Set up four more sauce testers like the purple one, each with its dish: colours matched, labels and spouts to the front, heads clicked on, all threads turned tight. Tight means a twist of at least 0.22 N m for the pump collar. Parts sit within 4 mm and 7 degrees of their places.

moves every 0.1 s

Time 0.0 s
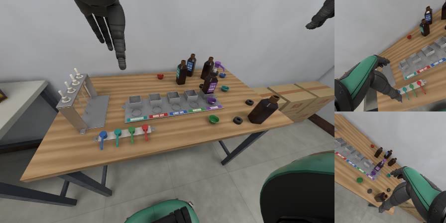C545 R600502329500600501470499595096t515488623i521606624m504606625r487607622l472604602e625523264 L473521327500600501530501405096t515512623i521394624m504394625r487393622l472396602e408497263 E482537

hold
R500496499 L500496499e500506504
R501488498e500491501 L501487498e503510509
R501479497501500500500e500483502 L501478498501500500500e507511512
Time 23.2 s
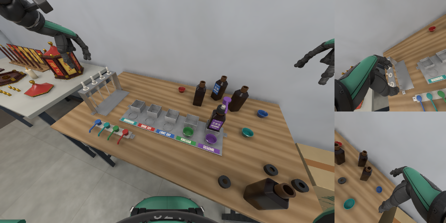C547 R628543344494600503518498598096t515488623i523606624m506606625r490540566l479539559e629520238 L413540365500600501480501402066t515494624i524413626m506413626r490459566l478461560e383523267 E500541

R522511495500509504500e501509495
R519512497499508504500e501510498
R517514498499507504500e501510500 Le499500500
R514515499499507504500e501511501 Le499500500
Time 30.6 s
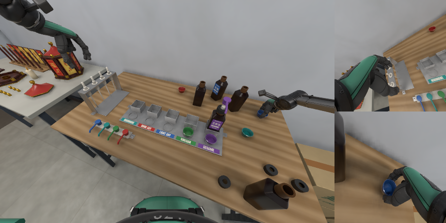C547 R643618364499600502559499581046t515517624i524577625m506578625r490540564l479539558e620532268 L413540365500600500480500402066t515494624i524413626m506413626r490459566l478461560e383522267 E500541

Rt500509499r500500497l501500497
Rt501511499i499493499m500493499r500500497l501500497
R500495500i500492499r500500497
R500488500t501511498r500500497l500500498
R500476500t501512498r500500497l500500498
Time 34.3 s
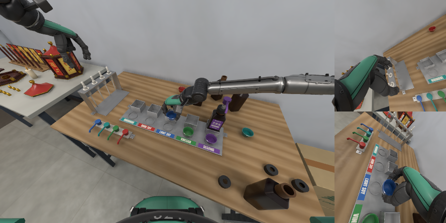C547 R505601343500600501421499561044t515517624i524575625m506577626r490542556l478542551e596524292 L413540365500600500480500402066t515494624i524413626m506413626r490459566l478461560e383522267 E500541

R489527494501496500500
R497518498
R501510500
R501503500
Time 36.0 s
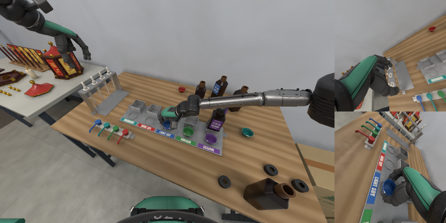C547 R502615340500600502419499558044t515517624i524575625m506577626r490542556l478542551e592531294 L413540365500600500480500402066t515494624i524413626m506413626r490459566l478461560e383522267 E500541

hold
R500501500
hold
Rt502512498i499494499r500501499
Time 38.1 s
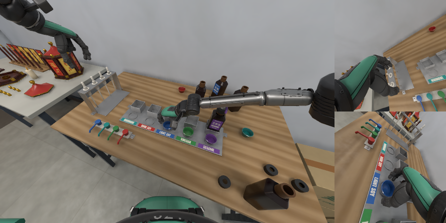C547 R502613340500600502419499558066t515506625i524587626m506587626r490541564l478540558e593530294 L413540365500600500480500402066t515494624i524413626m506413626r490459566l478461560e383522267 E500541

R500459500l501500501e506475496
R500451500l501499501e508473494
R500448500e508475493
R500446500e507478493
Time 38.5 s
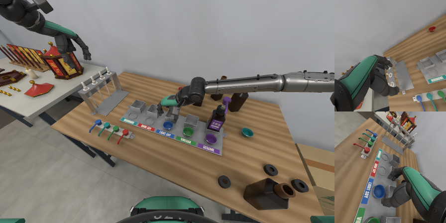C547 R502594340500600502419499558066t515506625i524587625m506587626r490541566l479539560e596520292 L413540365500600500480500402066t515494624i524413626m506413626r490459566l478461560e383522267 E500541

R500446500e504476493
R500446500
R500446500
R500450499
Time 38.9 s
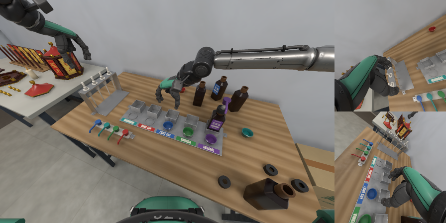C547 R502572340500600502419499558066t515506625i524587625m506587626r490541566l479539560e598512289 L413540365500600500480500402066t515494624i524413626m506413626r490459566l478461560e383522267 E500541

R500453500
R500463501
R500475501e498488497
R499488500e497492499
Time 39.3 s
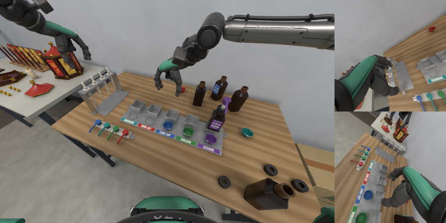C547 R502557340500600502419499558066t515506625i524587625m506587626r490541566l479539560e598507287 L413540365500600500480500402066t515494624i524413626m506413626r490459566l478461560e383522267 E500541

R499495499
hold
hold
hold
B500501494
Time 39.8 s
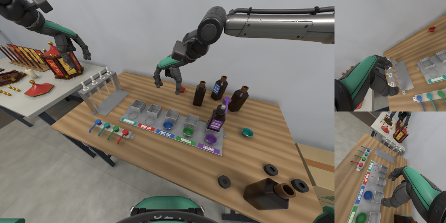C547 R502555340500600502419499558066t515506625i524587625m506587626r490541566l479539560e597506287 L413540365500600500480500402066t515494624i524413626m506413626r490459566l478461560e383522267 E500541

B500503483
B499505469
B499507457
B499508446
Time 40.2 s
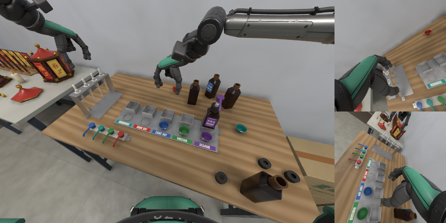C547 R502555340500600502419499558066t515506625i524587625m506587626r490541566l479539560e597506287 L413540365500600500480500402066t515494624i524413626m506413626r490459566l478461560e383522267 E500541

B500510436
B499511428
B499512423
R500500500 B499512420
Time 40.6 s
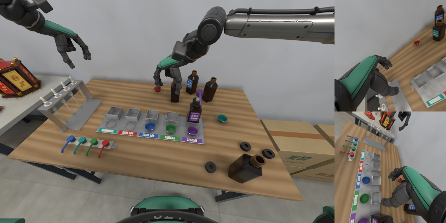C547 R502555340500600502419499558066t515506625i524587625m506587626r490541566l479539560e597506287 L413540365500600500480500402066t515494624i524413626m506413626r490459566l478461560e383522267 E500541

B500513418
B499513419
B499512422
B499511427
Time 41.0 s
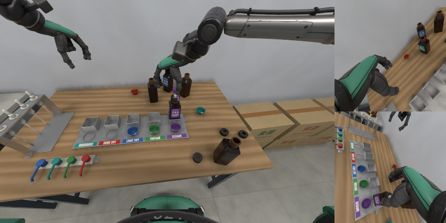C547 R502555340500600502419499558066t515506625i524587625m506587626r490541566l479539560e598506287 L413540365500600500480500402066t515494624i524413626m506413626r490459566l478461560e383522267 E500541

B500510434
B499509443
B499507454
B499505466
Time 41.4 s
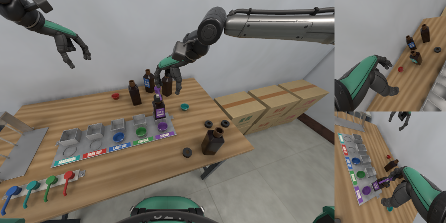C547 R502555340500600502419499558066t515506625i524587625m506587626r490541566l479539560e597506287 L413540365500600500480500402066t515494624i524413626m506413626r490459566l478461560e383522267 E500541

B500503479
hold
hold
hold
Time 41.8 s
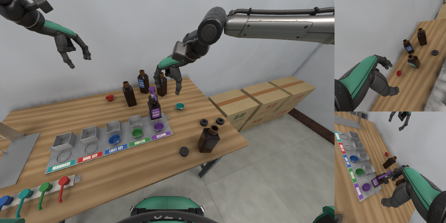C547 R502555340500600502419499558066t515506625i524587625m506587626r490541566l479539560e597506287 L413540365500600500480500402066t515494624i524413626m506413626r490459566l478461560e383522267 E500541

hold
R509498502500502500500 L499507503500498500500t500504500i500496499m500496499
R520496505500505500500 L497516509500496500500
R535494510500508500500 L495529515500493500500m500497500
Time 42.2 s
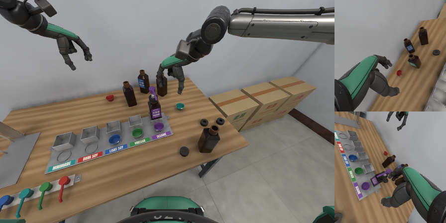C547 R506555341500600502421499561066t515506625i524587625m506587626r490541566l479539560e600506286 L413543367500600500483500401072t515496624i524410625m506410625r490459566l478461560e383523267 E500541

R545492513500511500500 L494538520500491500500
R552490516499513500500e524502478 L492545524500489500500
R555490516499513500500e523502477 L492547525501489500500
R556490517500513500500e521505478 L491548525501488501500
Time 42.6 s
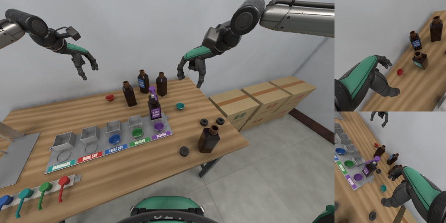C547 R526551347500600501432499573066t515506625i524587625m506587626r490541566l479539560e609508277 L410560376501600500497500400074t515497624i524409625m506409625r490459566l478461560e385527271 E500541

R555490516500514500500e519506479 L491547525501488501500
R555490516499514500500e515505482 L491549525501488500500
R556489516499513500500e513504483 L491547526501488500500
R555490516500513500500e510503486 L491549526501488501500
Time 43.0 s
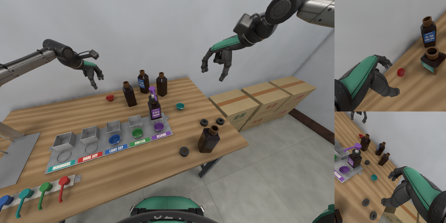C547 R548547354499600501447499585066t515506625i524587625m506587626r490541566l479539560e616510269 L406580386501600500514500401074t515497624i524409625m506409625r490459566l478461560e391533279 E500541

R555491516500514499500e509504487 L492548526501489501500
R555490516500514499500e507502489 L492546525501489500500
R555490516500513500500e505502492 L492542523501489500500
R554490516500513500500e503500495 L494532518501491501500
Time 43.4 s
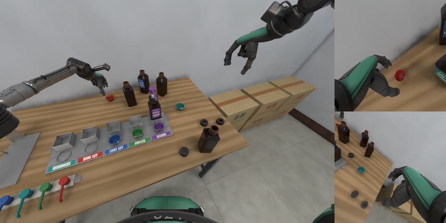C547 R568544359499600501462499593066t515506625i524587625m506587626r490541566l479539560e619511264 L403597395501600500527500404074t515497624i524409625m506409625r490459566l478461560e403540289 E500541

R550491515500512500500 L496522512501494501500
R539492511500510500500 L498510507
R527495507500507500500 L499505502
R514496504 L499500501
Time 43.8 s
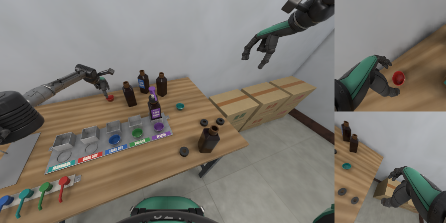C547 R588541365498600500478499598066t515506625i524587625m506587626r490541566l479539560e620512263 L401605400500600501534501406074t515497624i524409625m506409625r490459566l478461560e410543292 E500541

R505498501500501499500
hold
hold
hold
hold
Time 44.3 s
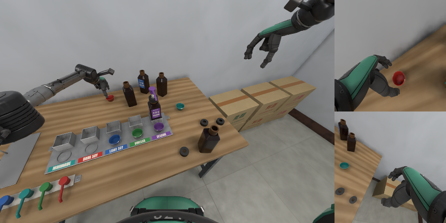C547 R589540366499600500479499598066t515506625i524587625m506587626r490541566l479539560e620512264 L401605400500600501534501406074t515497624i524409625m506409625r490459566l478461560e410543293 E500541

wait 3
L501505500
L502512499
L503520499
L501524500
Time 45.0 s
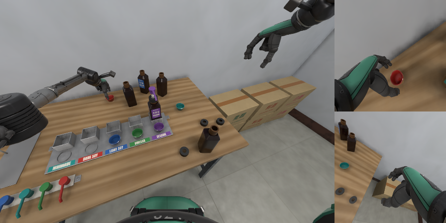C547 R589540366499600500479499598066t515506625i524587625m506587626r490541566l479539560e620512264 L402608400500600501534501406074t515497624i524409625m506409625r490459566l478461560e412545293 E500541

L501522500500500499500
R500500500 L500517499
L500509500
hold
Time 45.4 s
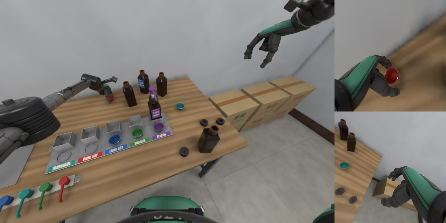C547 R589540366499600500479499598066t515506625i524587625m506587626r490541566l479539560e620512264 L402617400501600501534501406074t515497624i524409625m506409625r490459566l478461560e417548294 E500541

L500500500
hold
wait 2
Lt500494500i500507500m500506500
Lt500488500i500513500m500511500
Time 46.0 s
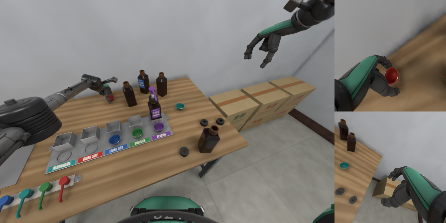C547 R589540366499600500479499598066t515506625i524587625m506587626r490541566l479539560e620512264 L402617400501600501534501406067t515494624i524413625m506412625r490459566l478461560e417548294 E500541

Lt500488500i500513500m500512500
Lt500489500i500513500m500512500
Lt500490500i500505500m500507500
Lt500503500i500499500m500505500
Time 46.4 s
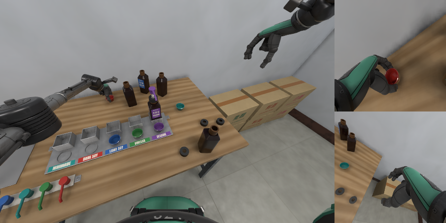C547 R589540366499600500479499598066t515506625i524587625m506587626r490541566l479539560e620512264 L402617400501600501534501406046t515485625i524424625m506423626r490459566l478461560e417548294 E500541

Lt501498499i499501500m500501499l501500499
Lt501493499i499504500m500503499r500500498l501500498
Lt501487498i499506499m500504498r500500497l501500497
Lt500489499m500504499r500500497
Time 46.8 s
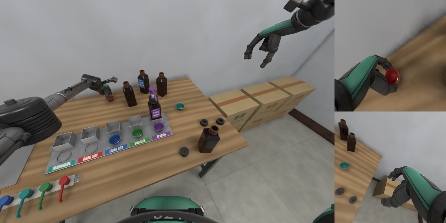C547 R589540366499600500479499598066t515506625i524587625m506587626r490541566l479539560e620512264 L402617400501600501534501406045t515485624i524425625m506424625r490459564l479461557e417548294 E500541

Lt500488499i500507499m500506499r500500497l501500497
Lr500500497
L500495500r500500497l501500498
L500488499r500500497l500500498
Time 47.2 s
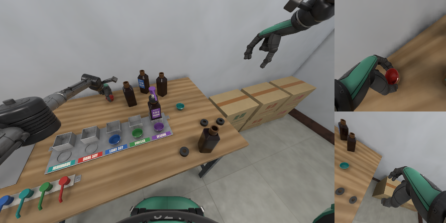C547 R589540366499600500479499598066t515506625i524587625m506587626r490541566l479539560e620512264 L402616400500600501534501406045t515485624i524425625m506424625r490460560l480461555e416548294 E500541

L500480494500497500500
L501476483500491500500r500499497l500499498e462483483
L502475470500485500500
L503478457499480500500
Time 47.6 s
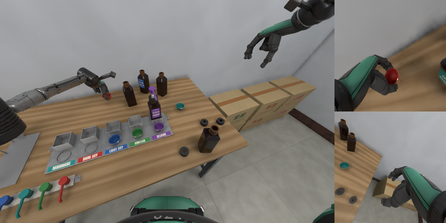C547 R589540365499600500479500598066t515506625i524587625m506587626r490541566l479539560e620512263 L403607391500600501547501412045t515485624i524425625m506424625r490459557l479460552e403542288 E500541

L504480450499476500500i499506499r499499499l500499499
L505482447500473500500
L505485446499472500500
L505487446499473499500r500499499l500499499e482492480
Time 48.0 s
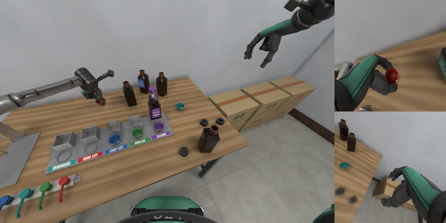C547 R589540365499600500479499598066t515506625i524587625m506587626r490541566l479539560e620512264 L405600370500600502576501435045t515485624i524425625m506424625r490458557l479459551e390538277 E500541

L504488446499473499500e485493482
L504489445499472499500e488495484
L505490445498472500500e490497486
L505492445498472500500e491499486
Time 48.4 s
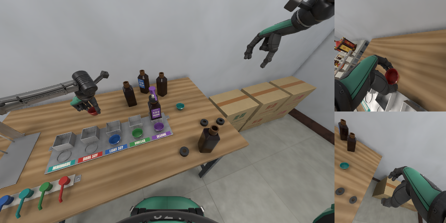C547 R589540365499600500479499598066t515506625i524587625m506587626r490541566l479539560e620511264 L407596348500600502595500468045t515485624i524425625m506424625r490458556l478458551e384536269 E500541

L505493445498472500500e492499487
L505495445499472499500e492499486
L505499444499472499500e493500486
L504504444498472499500e493502485
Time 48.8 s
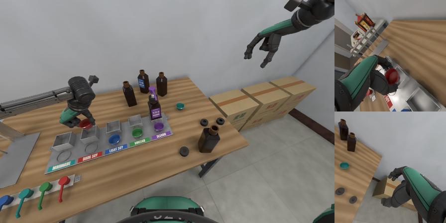C547 R589540366499600500479499598066t515506625i524587625m506587626r490541566l479539560e620512264 L409595325501600503600499507045t515485624i524425625m506424625r490458556l478458551e381536263 E500541

L504512449498474500500e494503487
L504525459498479500500
L503531472499485499500
L501528486
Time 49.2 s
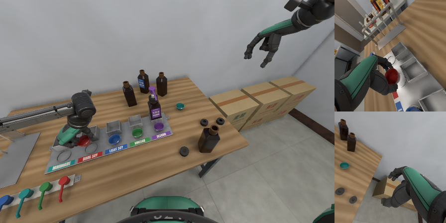C547 R589540365499600500479499598066t515506625i524587625m506587626r490541566l479539560e620512264 L410605311501600502594499533045t515485624i524425625m506424625r490458556l478458551e379538258 E500541

L500520495
L501511500499500500500
L501504500
hold
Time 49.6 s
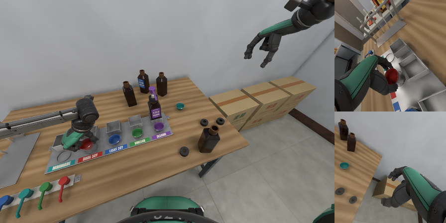C547 R589540365499600500479499598066t515506625i524587625m506587626r490541566l479539560e620512263 L410609310501600501594499534045t515485624i524425625m506424625r490458556l478458551e379539259 E500541

hold
hold
L500506501
L500512502
L500515502
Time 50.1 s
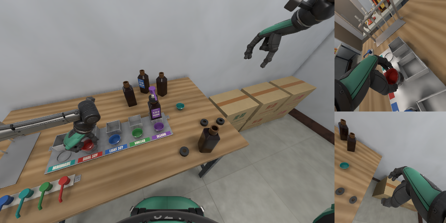C547 R589540365499600500479499598066t515506625i524587625m506587626r490541566l479539560e620512264 L410612311501600501594499534045t515485624i524425625m506424625r490458556l478458551e380540260 E500541

L500513501
L500509500
hold
hold
Lt502488499r500499500
